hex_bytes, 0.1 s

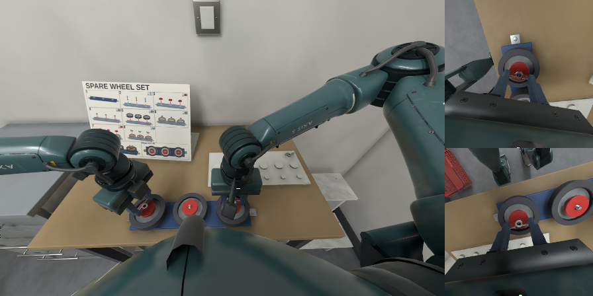R 31 395 190, 0 100 0, -100 0 -2, 38. L -219 395 181, 0 100 0, 33 0 94, 38. Base. Head -10 45. Camera 482, 0 70 71, 100 0 0

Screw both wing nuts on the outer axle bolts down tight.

800800800800800800BE9800800800800800800BEA800800800800800
